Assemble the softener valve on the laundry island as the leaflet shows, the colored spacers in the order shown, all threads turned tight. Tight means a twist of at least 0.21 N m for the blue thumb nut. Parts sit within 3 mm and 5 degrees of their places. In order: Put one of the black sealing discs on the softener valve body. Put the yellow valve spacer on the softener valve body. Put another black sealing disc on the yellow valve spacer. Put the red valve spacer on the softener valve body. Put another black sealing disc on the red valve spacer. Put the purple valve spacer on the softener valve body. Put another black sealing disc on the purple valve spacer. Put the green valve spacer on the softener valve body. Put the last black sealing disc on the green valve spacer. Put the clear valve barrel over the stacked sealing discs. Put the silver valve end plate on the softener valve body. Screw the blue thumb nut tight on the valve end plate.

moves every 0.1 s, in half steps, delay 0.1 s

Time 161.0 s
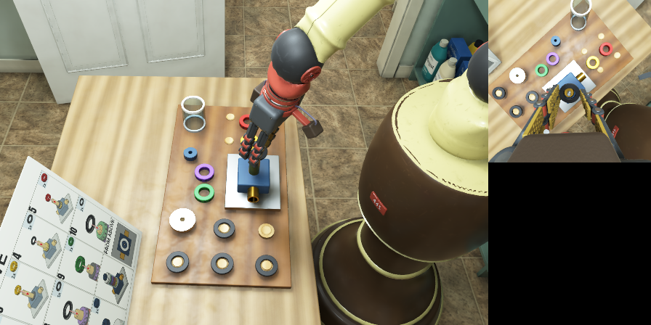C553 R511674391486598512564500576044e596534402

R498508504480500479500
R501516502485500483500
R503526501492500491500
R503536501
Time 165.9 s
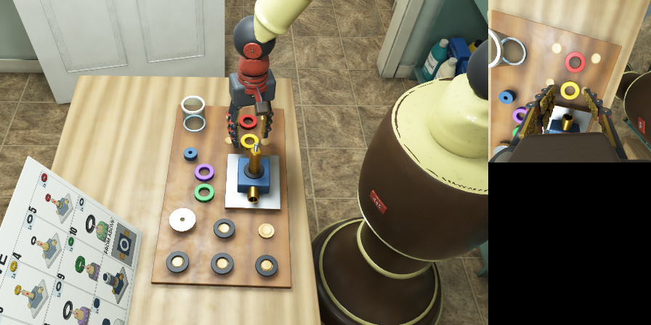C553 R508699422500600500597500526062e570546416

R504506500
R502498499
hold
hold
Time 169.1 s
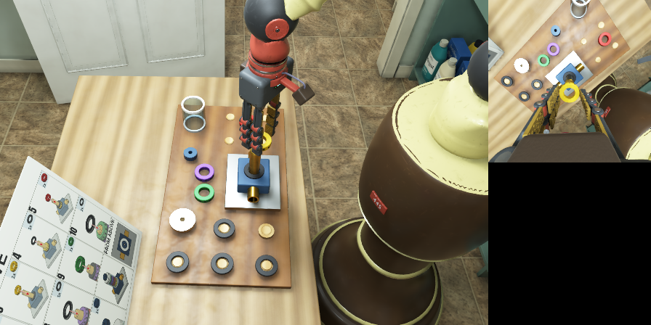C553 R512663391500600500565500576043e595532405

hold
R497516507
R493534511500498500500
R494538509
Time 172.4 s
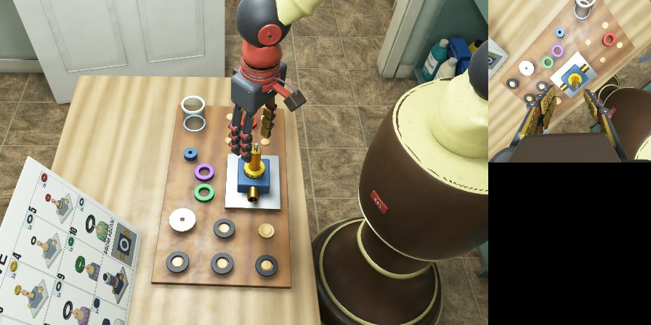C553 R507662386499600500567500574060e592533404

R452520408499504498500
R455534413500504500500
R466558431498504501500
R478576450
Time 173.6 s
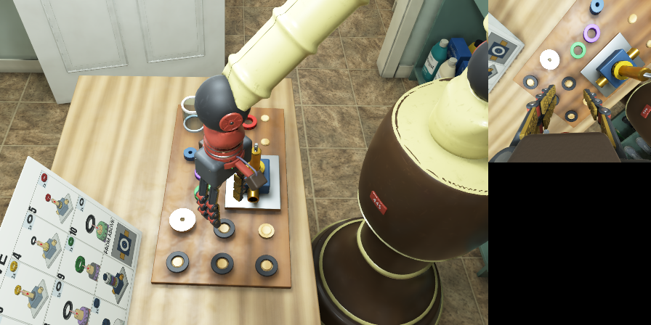C553 R494682362500600500571500571060e571546390

R499498503
R499498503
R501498502
hold
hold
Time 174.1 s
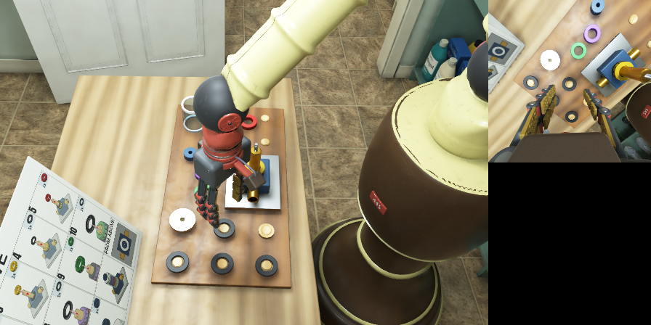C553 R494682362500600500571500571060e571546390

R501516502
R503536501
R502552499
R502554499
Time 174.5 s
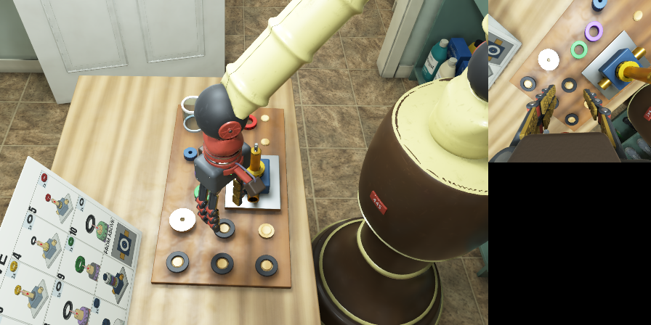C553 R494688361500600500571500571060e569548389

R503550501501500502500
R503542501
R501534502
R501528502500500500475
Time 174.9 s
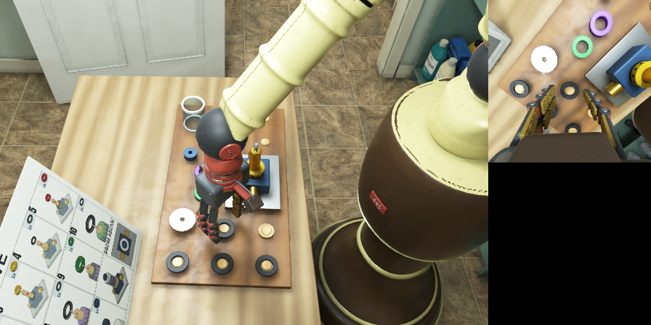C553 R494699361500600500571500571060e564553387

R501518502
hold
R501498502
hold
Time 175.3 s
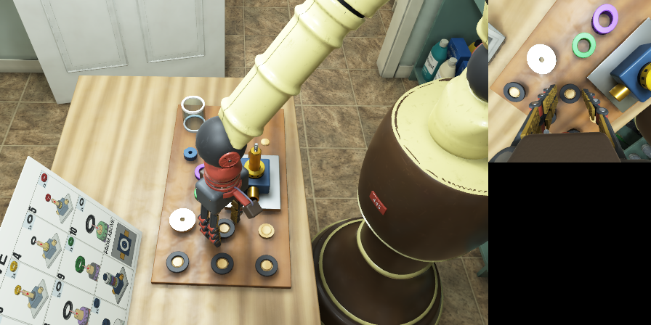C553 R494702361500600500571500571051e561556386

hold
hold
hold
R501478502
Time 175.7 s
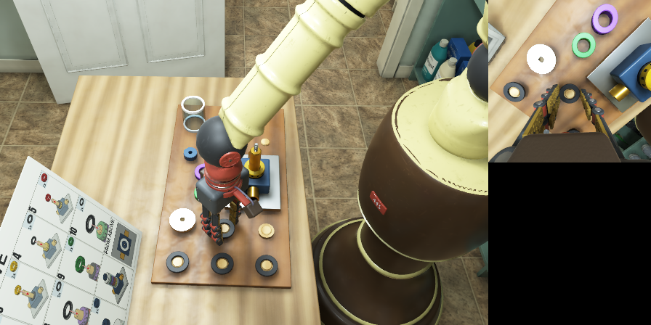C553 R494702361500600500571500571044e561556386

R501456502
R501426502
R504410502
R503396505500498500500
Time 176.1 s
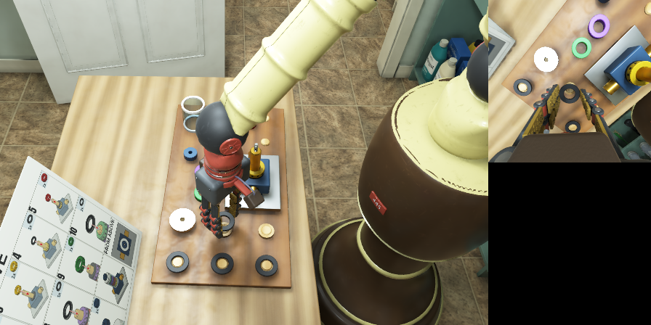C553 R494692361499600500571500571043e565551387

R506396510499496498500
R514400526499496498500
R527412547501494497500
R540434567502494499500
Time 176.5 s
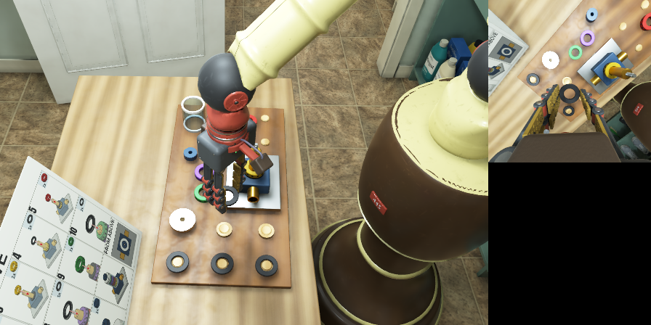C553 R496671365499600500569501573043e576542392

R549460582502494499500
R555484591499494498500
R552498590
R542502575502496499500
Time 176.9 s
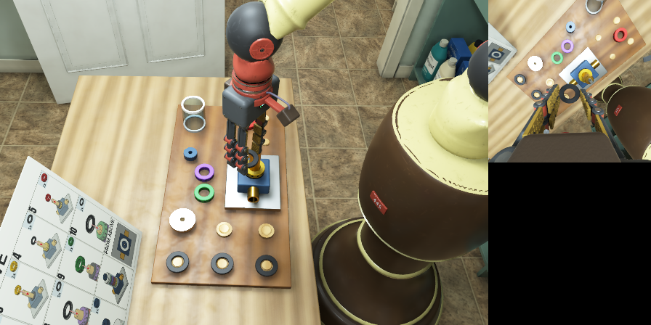C553 R506664382499600499566501576043e589534401

R530500552
R517500527
hold
hold
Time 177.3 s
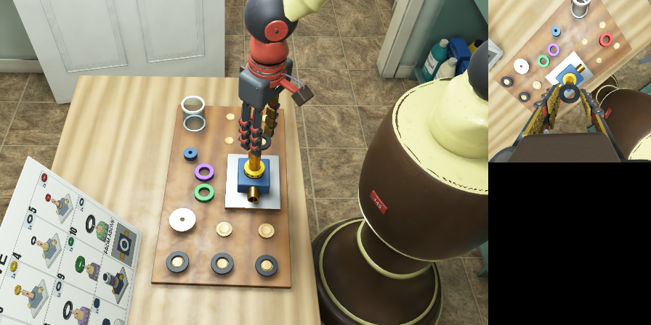C553 R511665391500600500564500576043e595532405

hold
hold
hold
R504496502
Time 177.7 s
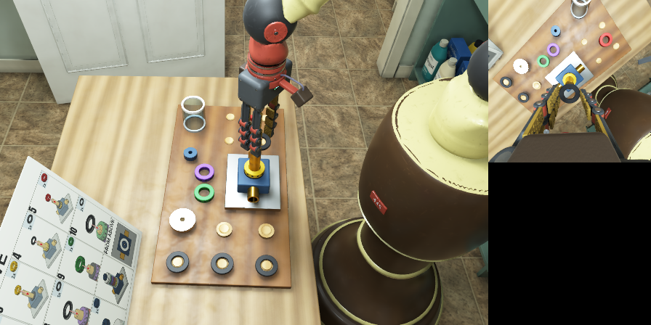C553 R511665391500600500564500577043e594532405

R504496502
hold
R503496501
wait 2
R500514504509500511500
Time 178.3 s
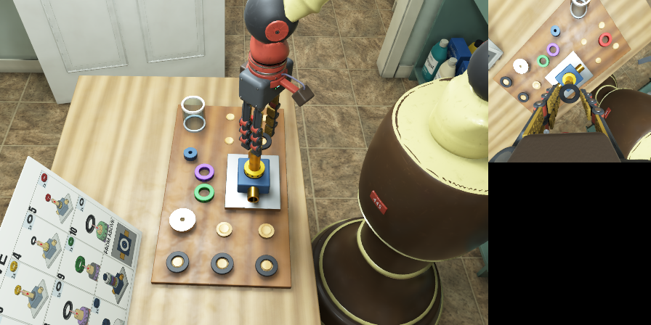C553 R512664391500600500564500576043e595532405

R499530506518500522500
R504538502523500526500
R505534497520498525500
R505526497512498516500
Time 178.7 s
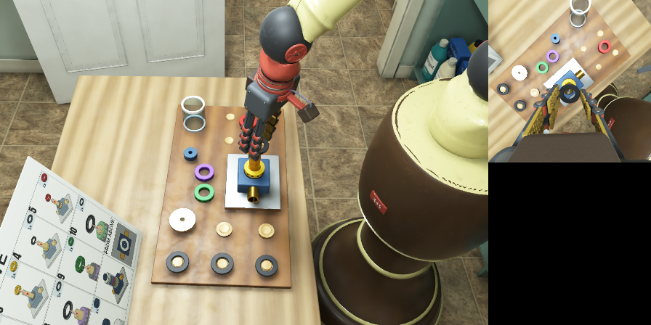C553 R511670392488599510565500576043e597533403

R503514501
R496504505497500499500
R492502510493500493500
R495502510487500482500
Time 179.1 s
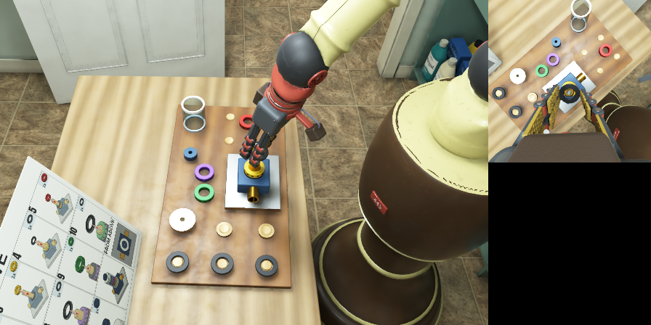C553 R511674391482597515564500577043e597534402

R497502507481500477500
R499508506482500478500
R499516503485500483500
R503530501492500491500
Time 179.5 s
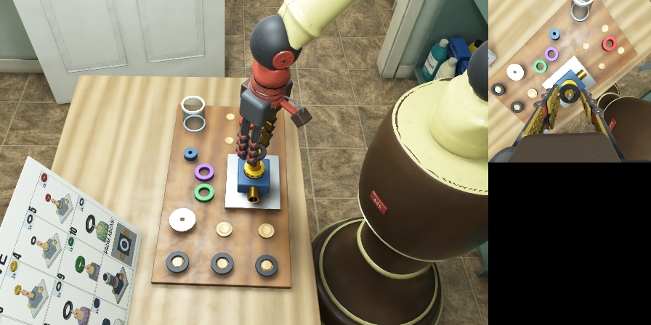C553 R510675392496600504564500577043e589535404

R503542501
R503544501
R503538501500500500518
R503524501
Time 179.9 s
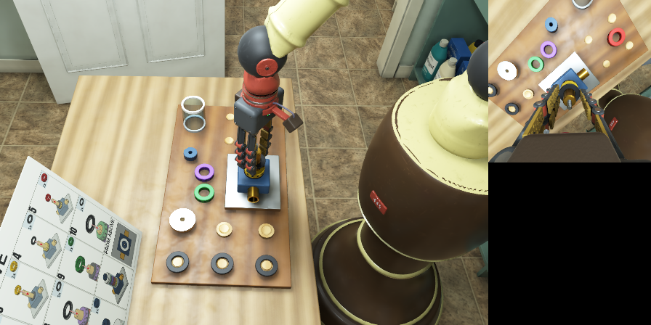C553 R510684392500600500564500577043e582539404

R503510501
hold
hold
hold
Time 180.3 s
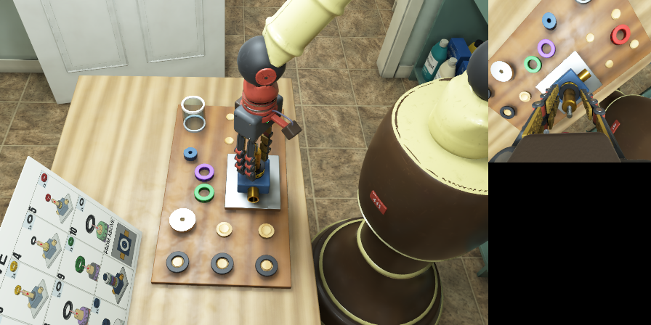C553 R510687392501600500564500577050e580540403

hold
hold
hold
R503470501
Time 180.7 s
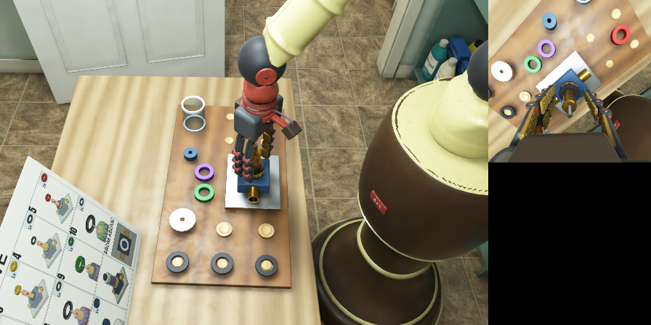C553 R510687392501600500564500577062e580540403

R503438501501498502500
R503408501499496503500
R503400505500494500500
R499406529499492498500
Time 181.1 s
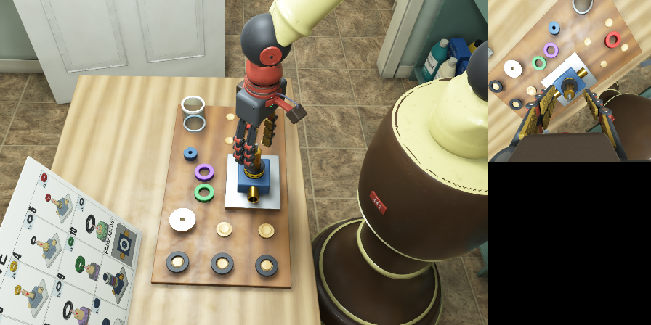C553 R510674392499600500562501578062e587536405

R497428556499492498500
R495460586499494498500
R494488603502494499500
R493504610502494499500
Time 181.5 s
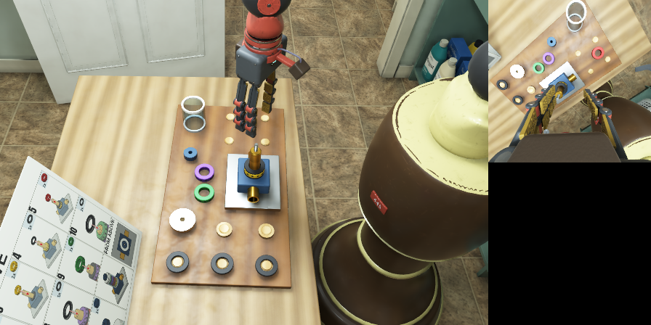C553 R510661406500600499558501581062e596532409

R495508609502494499500
R496518606502494499500
R498534598503492501500
R498558579503492501500
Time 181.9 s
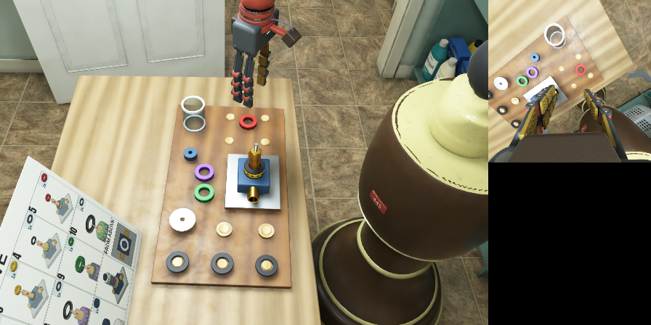C553 R508665428500600499554501584062e592533416

R498576558503494501500
R501574532503494501500
R504556514
R506530501
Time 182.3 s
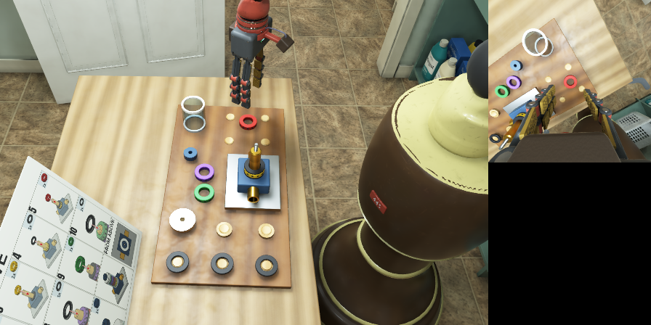C553 R507680439500600499550500586062e583538422

hold
hold
hold
hold
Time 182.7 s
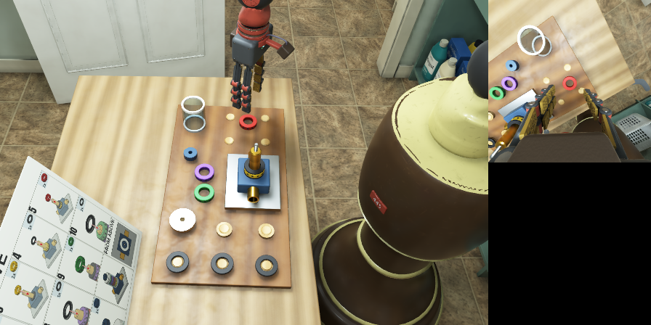C553 R507682439500600500550500587062e581540422

hold
hold
R502498496
hold
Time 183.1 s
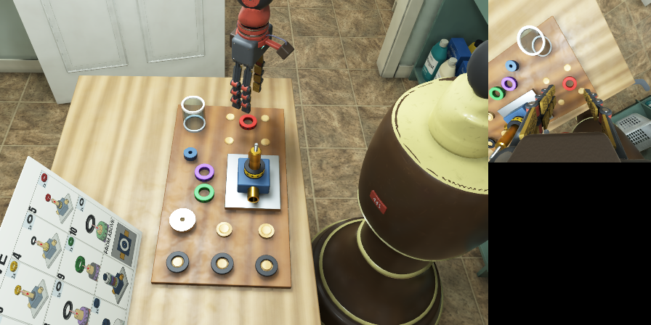C553 R507682439500600500550500586062e581540422

hold
hold
R503516501
R503538501
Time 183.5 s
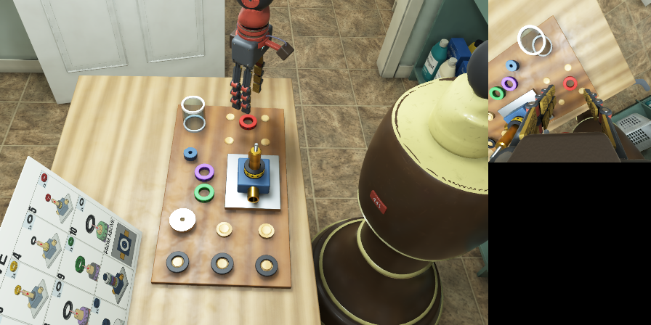C553 R507683439500600500550500586062e581540422

R504554500
R503554501
R504550500
R504542500
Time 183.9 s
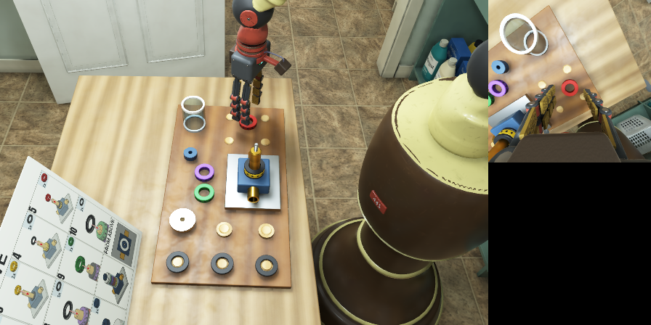C553 R507694439500600500550500586062e574544424

R504534500
R504528500500500500472
R503518498
R502508499
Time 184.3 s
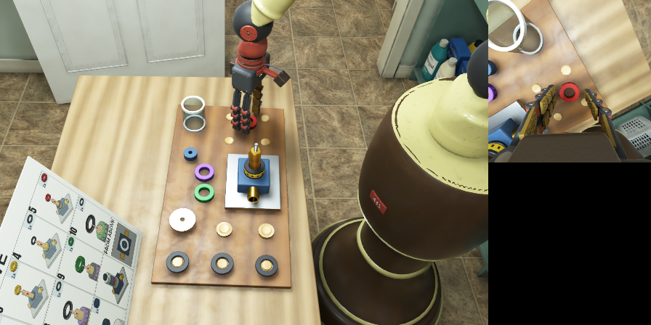C553 R508702439501600500550500586062e569549425

hold
hold
hold
hold
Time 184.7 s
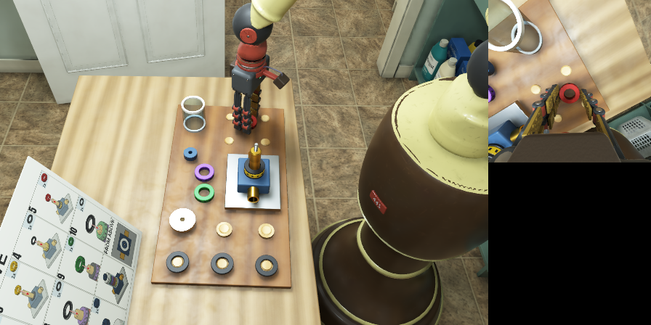C553 R507703439500600500550500586044e568549425

hold
R502476499
R502452499
R502422499
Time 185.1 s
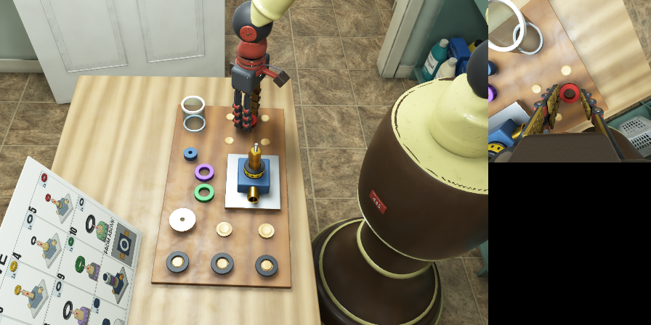C553 R507700439500600500550500586043e569549425

R506404499
R502390496500502500500
R503390489500506500500
R503398467499508498500
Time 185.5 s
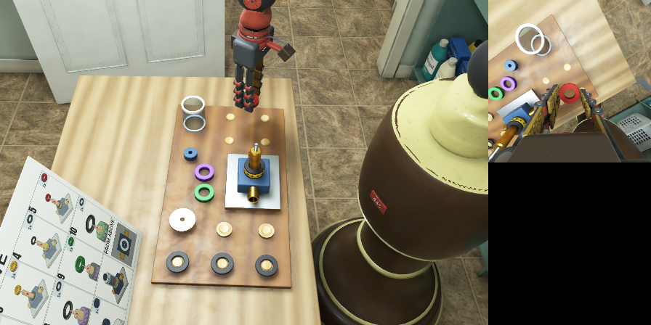C553 R508680439499600500551500586043e581540422

R505410445499510498500
R508434419499510498500
R509460402499510498500
R512484391499508498500
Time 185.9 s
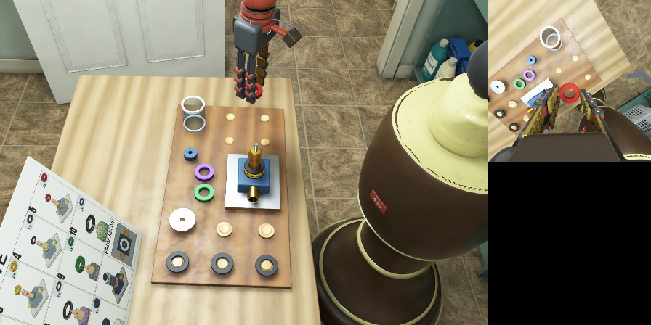C553 R509664425500600500557500582043e592533416

R511496389500508500500
R514502390498508501500
R512502395497508499500
R510500414497506499500
